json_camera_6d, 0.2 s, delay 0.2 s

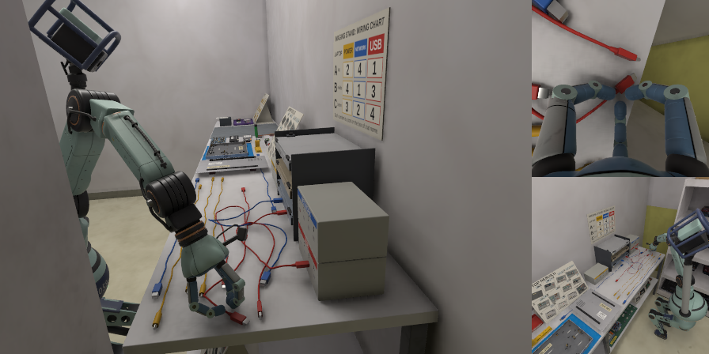R -69 256 618, 46 89 -1, -14 6 -99, 16, tips 0 -16 132, 14 8 132, -14 8 132. Base. Camera 448, -6 -95 -31
{"arm": {"position": [-0.069, 0.256, 0.618], "rotation": [0.877, -0.455, -0.154, -0.140, 0.063, -0.988], "gripper": 0.016, "thumb": [0.000, -0.016, 0.132], "index": [0.014, 0.008, 0.132], "middle": [-0.014, 0.008, 0.132]}, "base": [0.000, 0.000, 0.000]}

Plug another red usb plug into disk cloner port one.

{"arm": {"position": [-0.067, 0.266, 0.620], "rotation": [0.877, -0.456, -0.154, -0.141, 0.063, -0.988], "gripper": 0.012, "thumb": [0.000, -0.015, 0.132], "index": [0.011, 0.006, 0.131], "middle": [-0.010, 0.006, 0.132]}, "base": [0.000, 0.000, 0.000]}
